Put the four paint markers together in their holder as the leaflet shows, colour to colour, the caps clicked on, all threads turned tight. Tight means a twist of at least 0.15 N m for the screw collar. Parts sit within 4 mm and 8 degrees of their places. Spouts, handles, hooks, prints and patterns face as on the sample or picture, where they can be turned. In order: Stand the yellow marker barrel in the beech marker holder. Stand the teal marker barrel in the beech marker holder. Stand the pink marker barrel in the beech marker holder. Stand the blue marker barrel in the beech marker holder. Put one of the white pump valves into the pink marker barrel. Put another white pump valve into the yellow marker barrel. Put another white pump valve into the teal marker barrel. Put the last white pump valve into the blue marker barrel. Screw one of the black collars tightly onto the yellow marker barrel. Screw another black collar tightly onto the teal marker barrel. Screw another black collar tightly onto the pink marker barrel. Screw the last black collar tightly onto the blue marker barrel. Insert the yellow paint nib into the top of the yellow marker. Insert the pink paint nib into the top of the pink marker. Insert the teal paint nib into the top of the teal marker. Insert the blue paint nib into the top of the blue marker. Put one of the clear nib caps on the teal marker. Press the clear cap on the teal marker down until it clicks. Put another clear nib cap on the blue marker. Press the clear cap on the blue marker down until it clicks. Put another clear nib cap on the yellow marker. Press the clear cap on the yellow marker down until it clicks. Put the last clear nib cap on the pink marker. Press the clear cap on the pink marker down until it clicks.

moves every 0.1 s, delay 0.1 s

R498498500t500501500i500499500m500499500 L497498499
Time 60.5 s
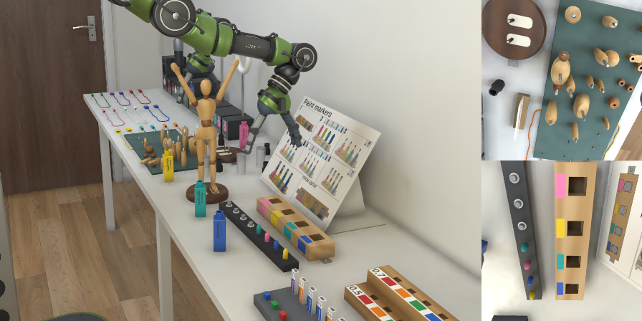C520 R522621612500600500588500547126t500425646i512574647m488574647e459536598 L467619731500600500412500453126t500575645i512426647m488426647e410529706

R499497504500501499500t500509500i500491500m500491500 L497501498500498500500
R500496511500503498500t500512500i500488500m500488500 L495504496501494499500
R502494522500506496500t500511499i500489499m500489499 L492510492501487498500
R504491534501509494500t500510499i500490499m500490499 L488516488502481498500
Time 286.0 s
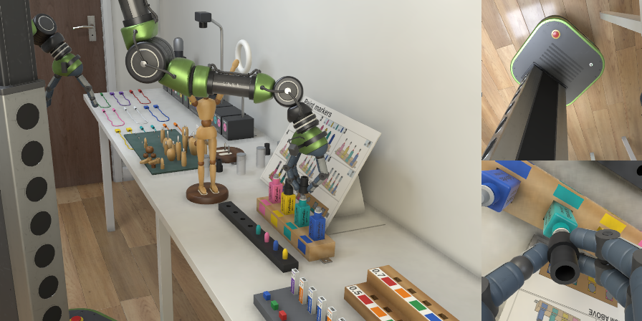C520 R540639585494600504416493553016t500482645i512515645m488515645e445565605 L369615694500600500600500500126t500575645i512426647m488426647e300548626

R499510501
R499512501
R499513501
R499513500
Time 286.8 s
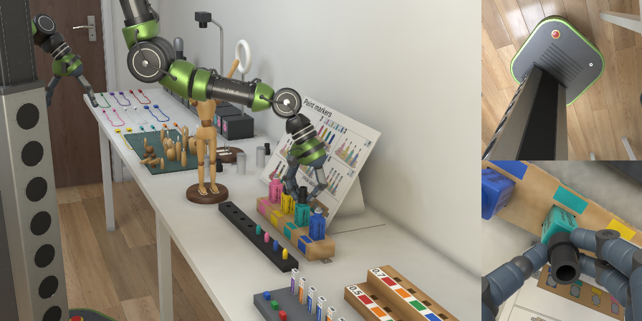C520 R540646585495600504416494553016t500482645i512515645m488515645e446564605 L369615694500600500600500500126t500575645i512426647m488426647e300548626

hold
hold
R499503500500511500500
R499503500500524500500
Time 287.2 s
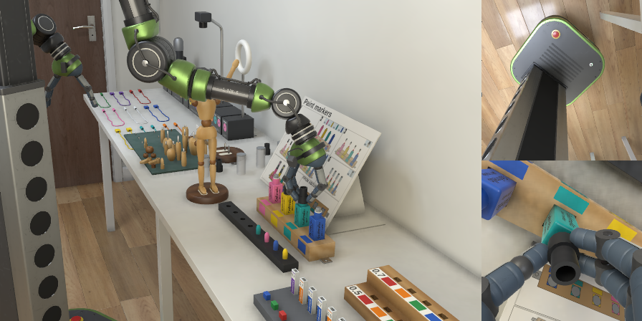C520 R540646585495600503416494553016t500482645i512515645m488515645e447564605 L368615694500600500600500500126t500575645i512426647m488426647e300548626

R499502501500542501500
R499502501500556501500
R499502500500566501500
R499502500499570500500
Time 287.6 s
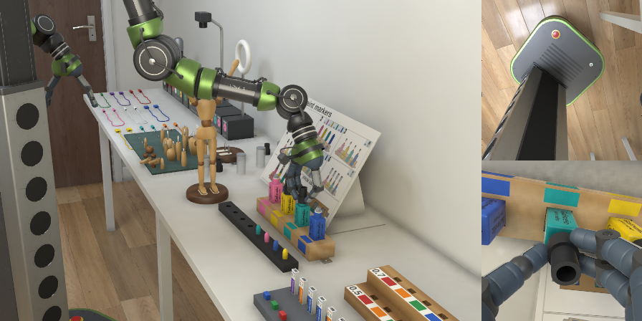C520 R540646586497600506447493585016t500482645i512515645m488515645e450563605 L368615694500600500600500500126t500575645i512426647m488426647e300548626

R500501500499572500500
R500501500499572500500
R500501500499572501500
R499501500500572501500
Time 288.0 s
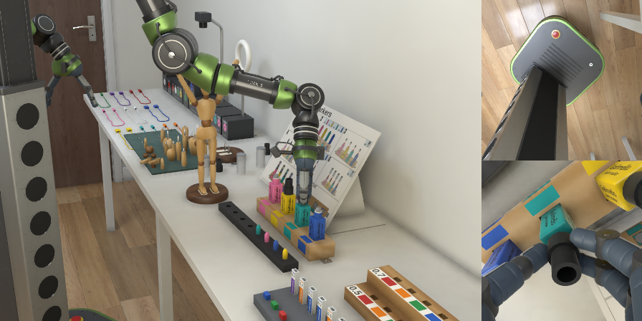C520 R540646586503600506523493597016t500482645i512515645m488515645e461559605 L368615694500600500600500500126t500575645i512426647m488426647e300548626

R499500500500572501500
R499500500500570501500
R499500500500561501500
R499500500501548501500
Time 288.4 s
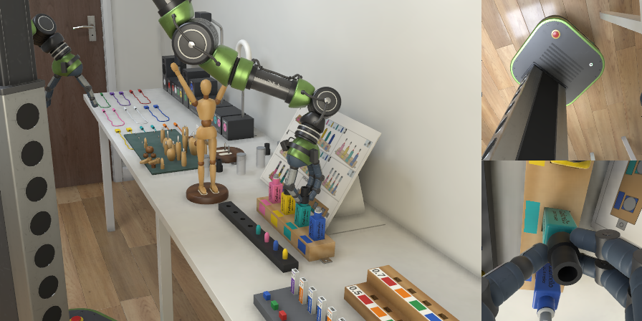C520 R541646586506600503585493553016t500482645i512515645m488515645e473553603 L368615694500600500600500500126t500575645i512426647m488426647e300548626

R499500500501531501500
hold
hold
R499500500
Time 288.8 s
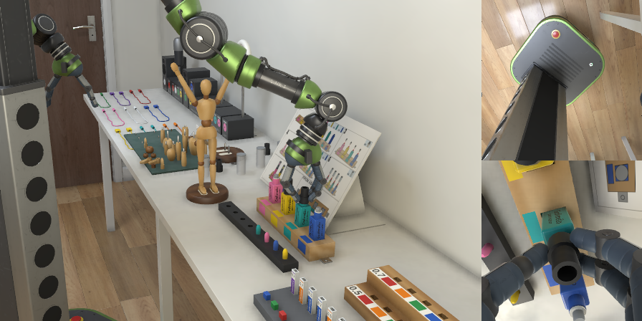C520 R540646585506600501598494521016t500482645i512515645m488515645e479549600 L369615694500600500600500500126t500575645i512426647m488426647e300548626

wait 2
Rt500506498i500496499m500495499
Rt500501500i500499500m500499500
Rt500498500i500501500m500501500
R499500500500498500500t500497500i500503500m500502500
R499500500500488500500t500497500i500504500m500503500
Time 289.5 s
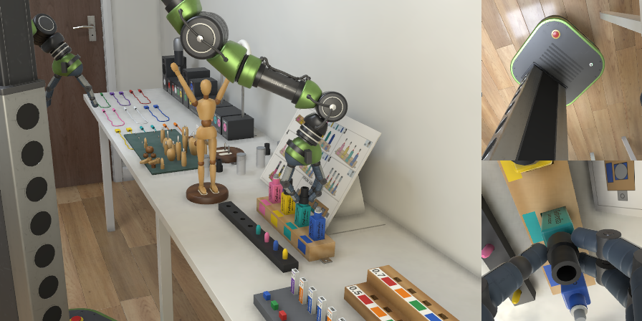C520 R540646585506600501598494521020t500480645i512517646m488517646e479549600 L369615694500600500600500500126t500575645i512426647m488426647e300548626

R500500500500474500500
R500499501500455500500
R500498501500439500500
R499498500500428500500m500502500
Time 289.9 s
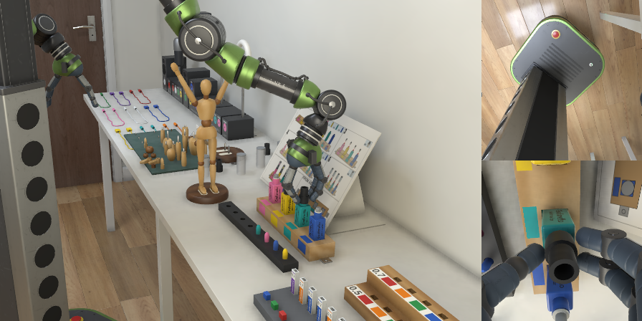C520 R541646586505600504582494558025t500478645i512520646m488519646e475552602 L369615694499600500600501500126t500575645i512426647m488426647e300548626

R499498500500424500500
R498498499500422500500
R498498499500422500500i500501500
R498498499500422500500t500499500m500501500
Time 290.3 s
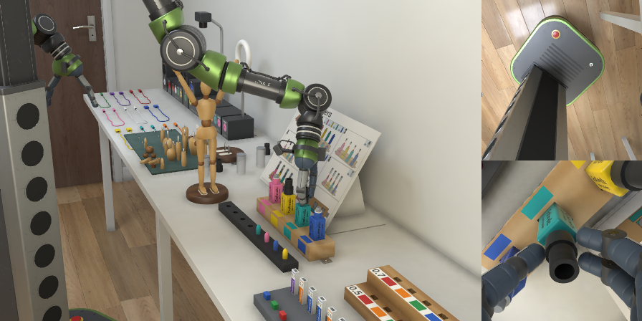C520 R541646586501600507521493598025t500478645i512520646m488521646e466557605 L369615694500600500600500500126t500575645i512426647m488426647e300548626

R499498499500422499500i500502500
R499498499500425499500m500501500
R499498499500428498500t500499500m500501500
R500498499500437498500i500501501
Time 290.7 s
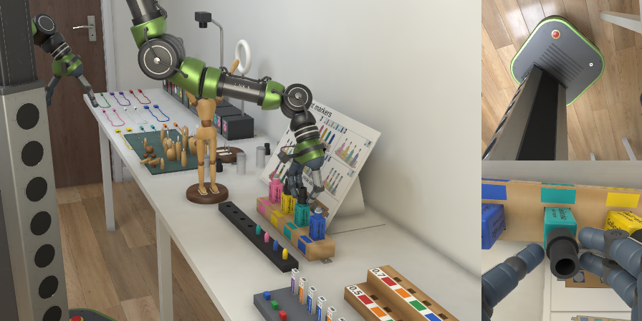C520 R541646586494600506440492579028t500477645i512522646m488521646e452563605 L369615694500600500600500500126t500575645i512426647m488426647e300548626

R500499499500447498500m500501501
R501498498499464498500
R500499499499480499500
R500499499
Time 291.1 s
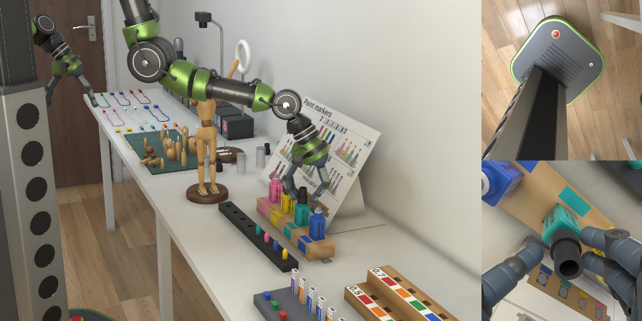C520 R541645585493600502407493535029t500476645i512523647m488523647e447564604 L369615694500600500600500500126t500575645i512426647m488426647e300548626

hold
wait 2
Rt500504501i500495500m500494500
hold
Rt500505500i500495500m500494500
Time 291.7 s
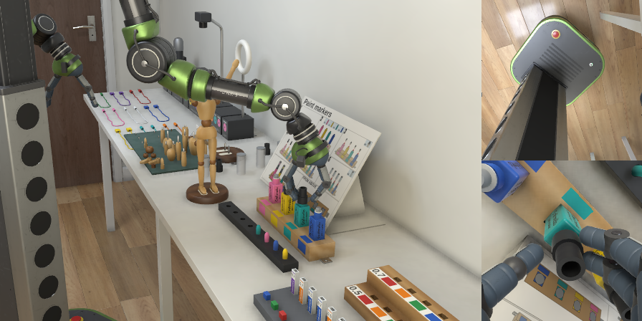C520 R541645585494600502405493531025t500478646i512521647m488520647e446564604 L369615694500600500600500500126t500575645i512426647m488426647e300548626

R499499500500502500500t500506500i500495500m500495500
R499499500500512500500t500505499i500497499m500496499
R498499500500525500500t500509496i500493497m500493497
R498500500500541500500t500514494i500489496m500489495
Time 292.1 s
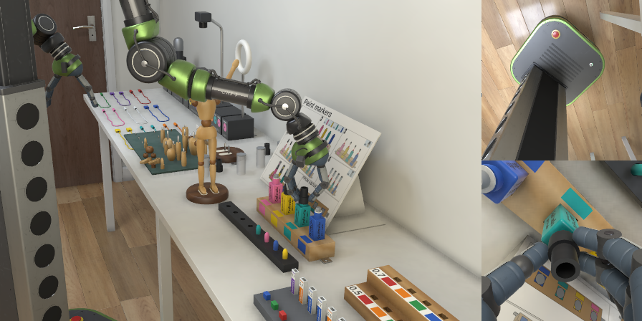C520 R541645585493600502406493534018t500482646i512517647m488517647e446564604 L369615694500600500600500500126t500575645i512426647m488426647e300548626

R498499499500554500500t500512495i500490497
R499499499500564500500t500512495i500490496m500489496
R499499499500571500500t500513495i500490496m500489496
R499499499499575499500
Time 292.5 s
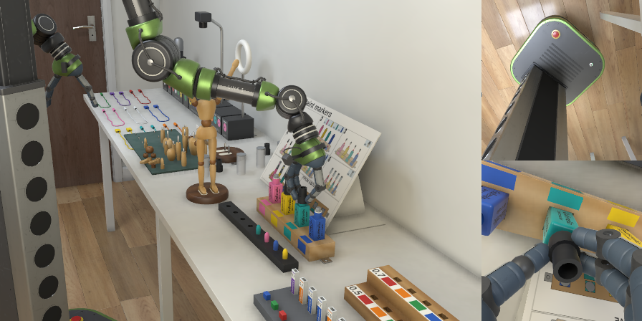C520 R540646585495600506436492576016t500483645i512516646m488516646e450563605 L369615694500600500600500500126t500575645i512426647m488426647e300548626

R499499499499577500500
R498499499499578500500
R498498500499578500500
R498498501499578501500
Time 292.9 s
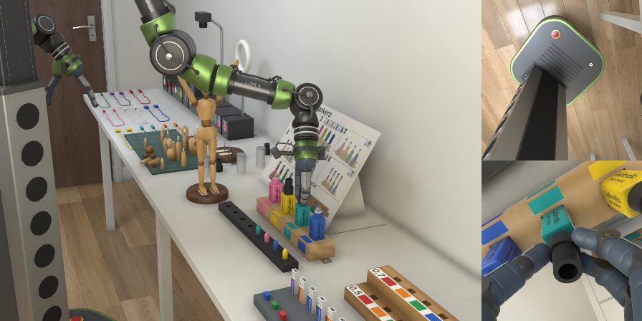C520 R540646585501600508514492599015t500483645i512516646m488516646e461559605 L369615694500600500600500500126t500575645i512426647m488426647e300548626

R498498501500578501500
R498498501500577501500
R498499501501577500500
R498499502501577500500
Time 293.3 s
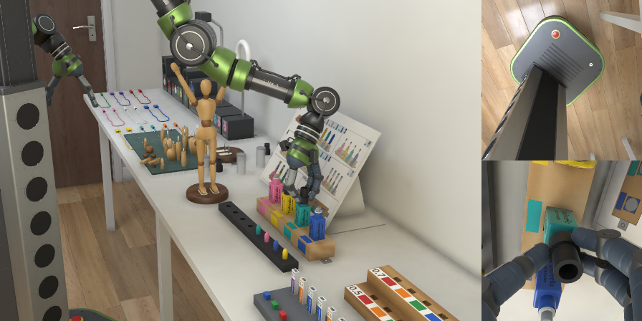C520 R540646585506600503584493553015t500483645i512516646m488516646e473553602 L369615694500600500600500500126t500575645i512426647m488426647e300548626

R499499502501578500500
R499499502501578500500
R499499502501578500500
R499499501501577500500
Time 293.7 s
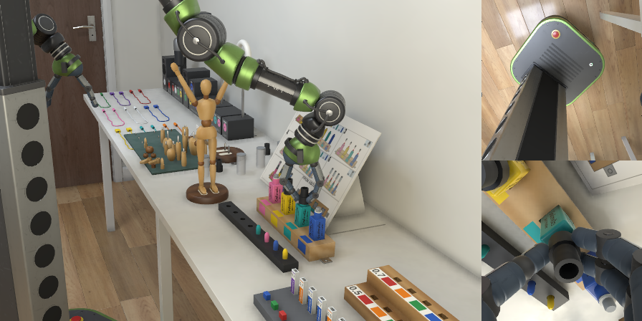C520 R540646586507600497595492471015t500483645i512516646m488516646e477550597 L369615694500600500600500500126t500575645i512426647m488426647e300548626

R500499501501577500500
R500499501501577500500
R500499501501578500500
R500499501501578499500
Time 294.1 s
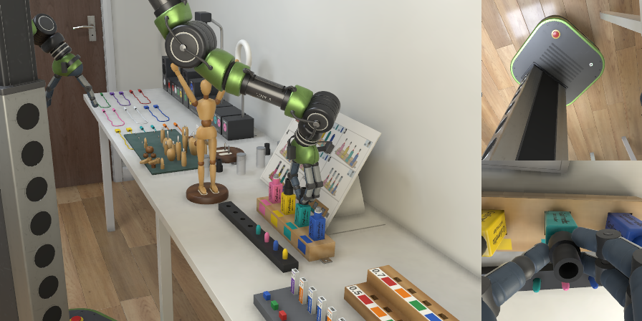C520 R541646586503600493540492409015t500483645i512516646m488516646e470554595 L369615694500600500600500500126t500575645i512426647m488426647e300548626

R500499500501578499500
R500499500500577499500
R500499500500577499500
R500499500500575499500
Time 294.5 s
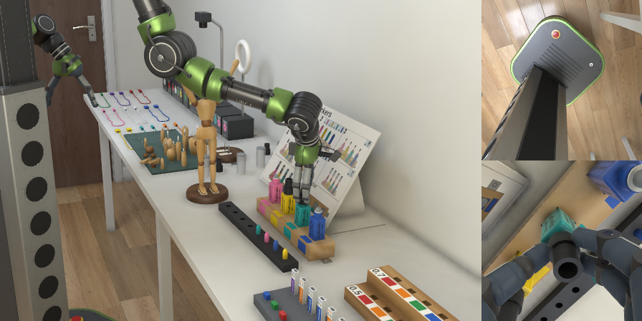C520 R541646586496600493456492410015t500483645i512516646m488516646e457561598 L369615694500600500600500500126t500575645i512426647m488426647e300548626

R500499500500572499500
R500499500500565498500
R500498500500555498500
R500498500500541498500
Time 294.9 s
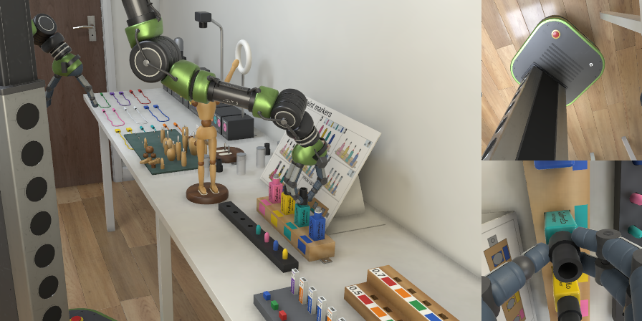C520 R541646585492600498403492478015t500483645i512516646m488516646e447564602 L369615694500600500600500500126t500575645i512426647m488426647e300548626

R500498501500525499500
R500499500
hold
hold
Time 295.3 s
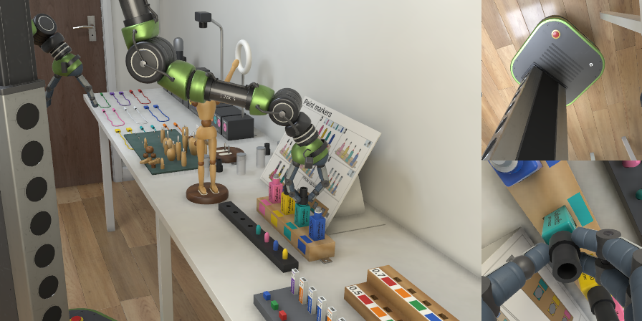C520 R541646585493600500400493506015t500483645i512516646m488516646e446564603 L369615694500600500600500500126t500575645i512426647m488426647e300548626

hold
Rt500510496i500491497m500490496
Rt500504499i500497499m500496499
Rt500499500i500501500m500501500
R499499501500498500500t500498500i500502500m500502500
R499499501500488500500t500497500i500503500m500503500
R499499501500475500500t500497500i500504500m500504500
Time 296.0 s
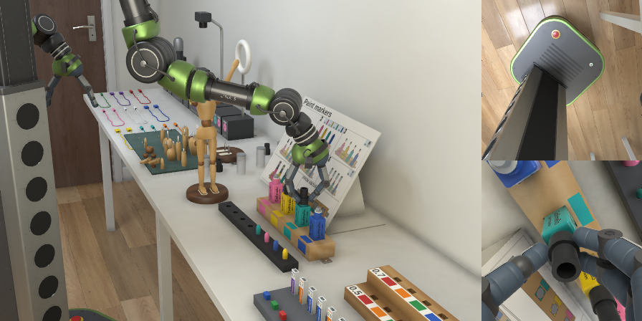C520 R541646585493600500400493506019t500481645i512518646m488517647e446564603 L369615694500600500600500500126t500575645i512426647m488426647e300548626

R499499501500458500500t500496500i500504500m500505500
R499499501500446500500
R499499501501435500500
R499499501501429499500t500499500
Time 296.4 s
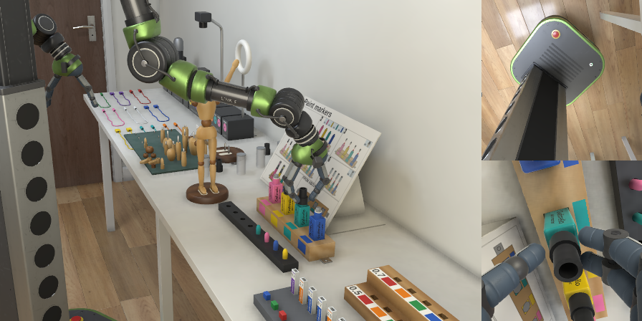C520 R541646586492600497405492470028t500477645i512522646m488522647e448564602 L369615694500600500600500500126t500575645i512426647m488426647e300548626

R500499501501425499500
R499499501501423499500
R499499501501422500500
R498498501501422500500
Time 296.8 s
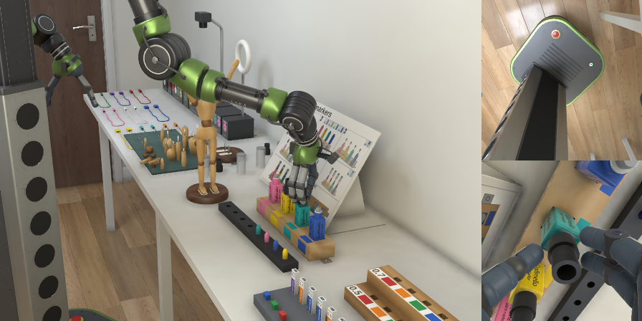C520 R540646586497600493456492410029t500476645i512523646m488523647e457561598 L369615694500600500600500500126t500575645i512426647m488426647e300548626

R498498501501423501500
R497498501501423501500
R497498500501423501500
R497498500501423501500
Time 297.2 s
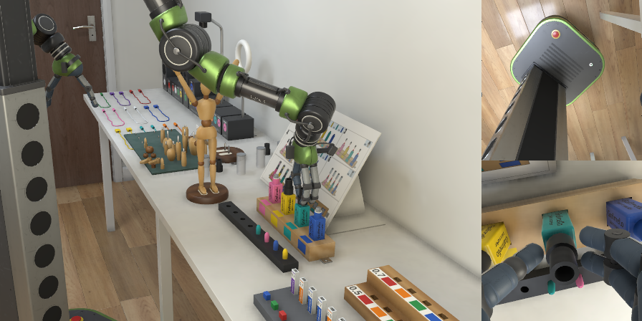C520 R540646586503600493540492409029t500476645i512523646m488523647e469555595 L369615694500600500600500500126t500575645i512426647m488426647e300548626

R498499500500423501500
R498499500500423501500
R499498499500423501500
R499498499500423501500
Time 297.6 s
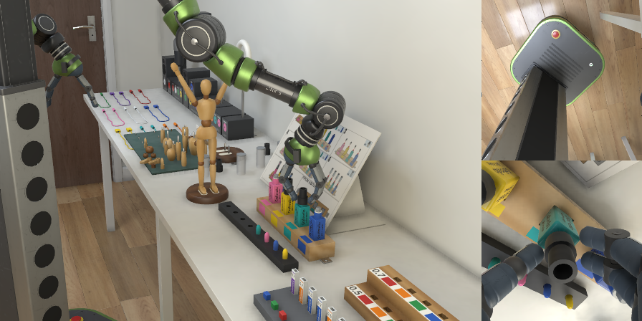C520 R540646585507600498595492471029t500476645i512523646m488523647e477550597 L369615694500600500600500500126t500575645i512426647m488426647e300548626

R499498499500423500500
R499499499499422500500
R499499499499422500500
R499499499499423500500
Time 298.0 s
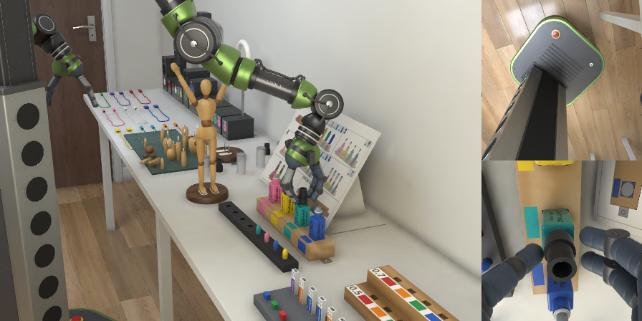C520 R540646585507600505584492553029t500476645i512523646m488523647e474553602 L369615694500600500600500500126t500575645i512426647m488426647e300548626

R499499499499423500500
R499499499499423500500
R499499499499423500500
R500499500499423499500
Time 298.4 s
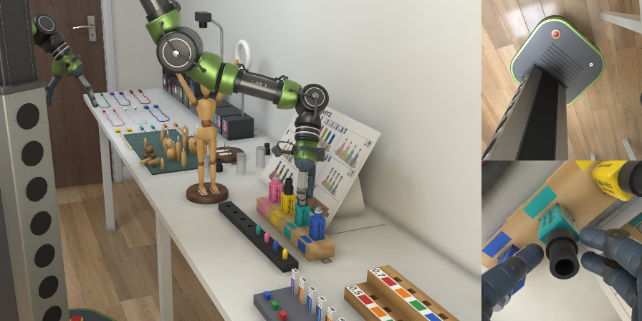C520 R541646585501600508515492599029t500476645i512523646m488523647e462559605 L369615694499600500600501500126t500575645i512426647m488426647e300548626

R500499500499425499500
R500499501499428499500
R500498500499435499500
R500499500500445498500
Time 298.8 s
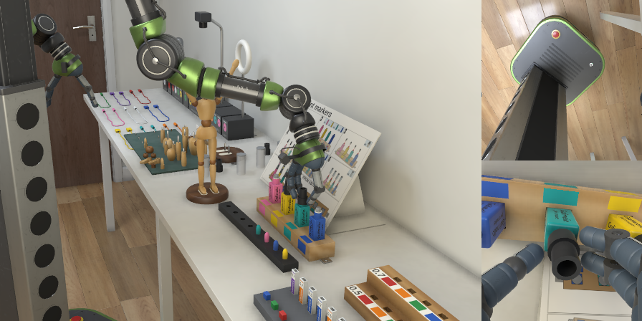C520 R541646585494600506436492576029t500476645i512523646m488523647e451563605 L369615694500600500600500500126t500575645i512426647m488426647e300548626

R501499499500459498500
R500499499500475499500
hold
hold
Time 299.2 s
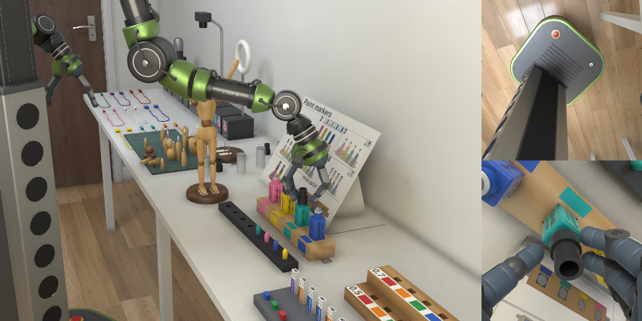C520 R541646585493600502406493534029t500476645i512523646m488523647e447564604 L369615694500600500600500500126t500575645i512426647m488426647e300548626

hold
hold
Rt500503500i500497500m500496500
Rt500504500i500495500m500495500
Rt500504500m500495500
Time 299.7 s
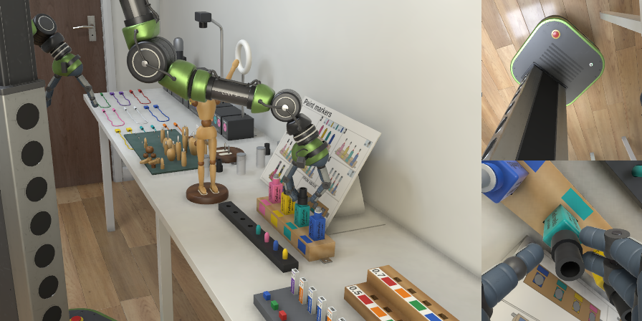C520 R541646585493600502405493531028t500477645i512522646m488522647e447564604 L369615694500600500600500500126t500575645i512426647m488426647e300548626

R499499500500502500500t500504500i500495500m500495500
R499499500500512500500t500504500i500495500m500495500
R499500500500525500500t500501499i500499499m500498499
R499500500500542500500t500507497i500495498m500494497
